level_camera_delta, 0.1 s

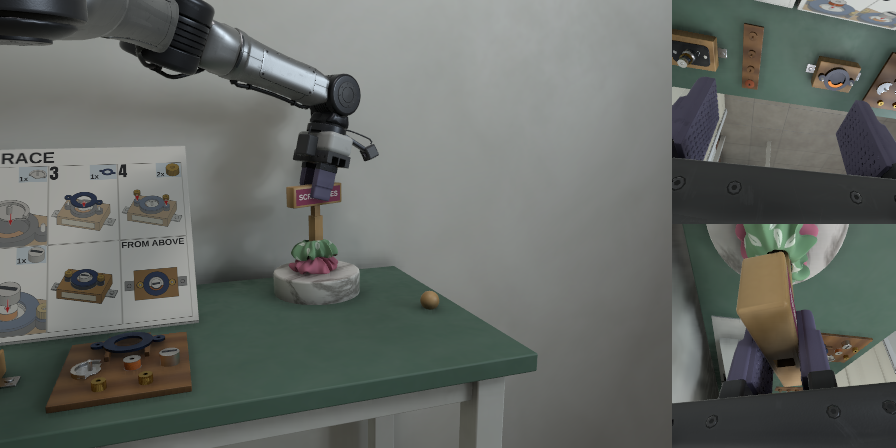R -39 116 929, -20 97 -17, 67 0 -75, 22. L -641 -34 637, 0 100 0, 95 0 30, 94. Camera 298, 0 18 98, 100 1 0

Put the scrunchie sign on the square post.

R500505499500499500478
